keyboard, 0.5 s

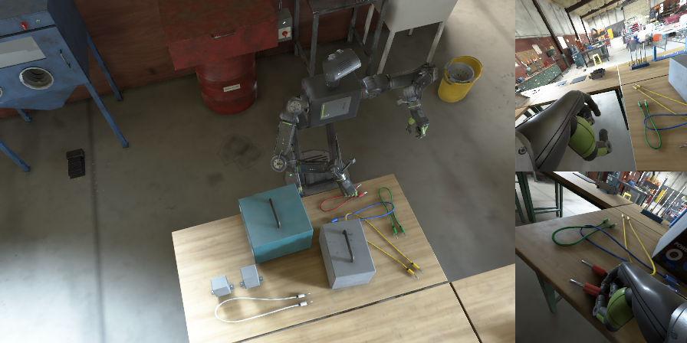R 408 2045 1048, 24 96 13, 49 0 -87, 0, tips 18 36 105, 19 53 107, 6 44 65, -9 41 57, -21 41 53. L 682 1705 1177, -15 91 -39, -54 26 80, 15, tips 17 -26 107, 17 -68 108, 6 -43 75, -10 -40 66, -21 -39 60. Base. Camera 2040, -5 86 51, 100 6 0

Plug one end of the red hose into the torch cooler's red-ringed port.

R> a8 r50 s8 i2 e11 thumb -1 -8 6 index -2 8 6 middle 0 1 -2 ring -1 1 0 little 0 1 -2
